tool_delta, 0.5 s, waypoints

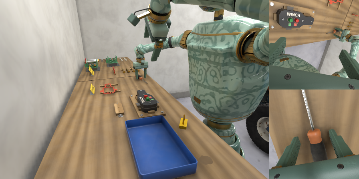R 35 349 1194, 0 100 -1, -93 0 -38, 60. L 57 57 608, -13 75 65, -15 -66 73, 110. Base. Camera 375, -2 35 93, 100 5 0

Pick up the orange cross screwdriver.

R500500509500500500500 L500500500500500500500 B500500500
